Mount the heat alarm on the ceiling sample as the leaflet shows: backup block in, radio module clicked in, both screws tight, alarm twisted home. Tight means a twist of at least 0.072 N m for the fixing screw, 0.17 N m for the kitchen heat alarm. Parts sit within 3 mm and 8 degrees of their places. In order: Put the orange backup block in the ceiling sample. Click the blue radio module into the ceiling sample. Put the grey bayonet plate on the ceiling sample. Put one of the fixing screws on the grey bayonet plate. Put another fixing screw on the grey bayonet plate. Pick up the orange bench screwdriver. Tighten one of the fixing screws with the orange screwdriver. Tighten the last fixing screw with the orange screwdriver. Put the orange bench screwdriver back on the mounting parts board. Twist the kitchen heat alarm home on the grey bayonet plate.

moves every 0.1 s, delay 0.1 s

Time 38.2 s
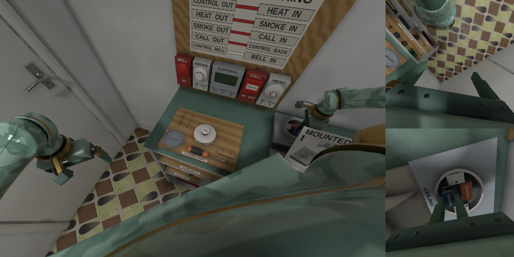C557 R634650343500600500535500594023e627543293 L417619289500600500407500462110e385583227

hold
R499502500498500503500
R498505500495499506500
R498507500
R499508500
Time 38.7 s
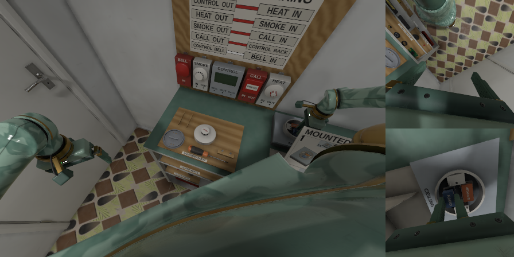C557 R633652344495600496534506594023e625546296 L417619289500600500407500462110e385583227

R501506499
R501504499
R501502500
R502501501
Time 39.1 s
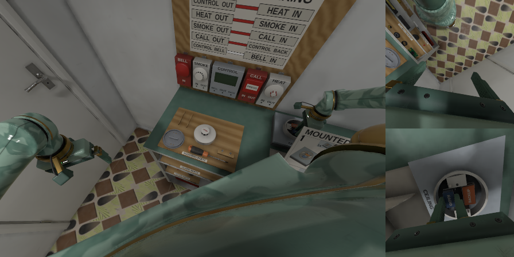C557 R633654344495600496534506594023e624547297 L417619289500600500407500462110e385583227

R504501502
R504501502
R503502501
hold
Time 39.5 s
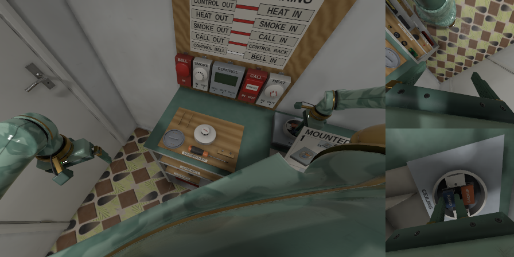C557 R634654344495600496534506594023e624547298 L417619289500600500407500462110e385583227

R501502500503500497500
R499503499505500494500
R499502499504500496500
hold
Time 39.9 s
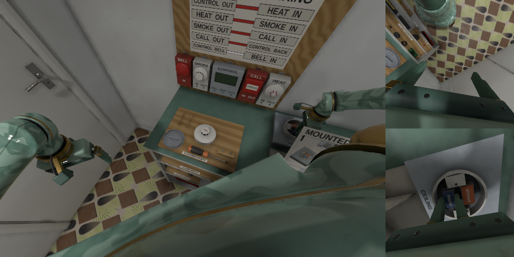C557 R634655344499600499534501594023e625546297 L417619289500600500407500462110e385583227

R499501499500500500500
hold
hold
R499504499
